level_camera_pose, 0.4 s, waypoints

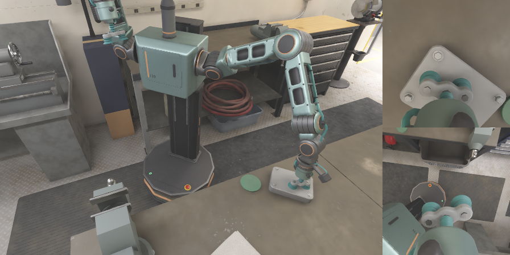R -230 230 682, 13 98 -16, -72 -1 -69, 40. L 400 704 481, 2 98 -20, -100 2 1, 40. Camera 1598, 0 65 76, 100 0 0
R442558421513598484428499431040 L600676370502598480400502501040

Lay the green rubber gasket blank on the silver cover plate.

R442556421514598483428499431040 L591664375505596472400507504040
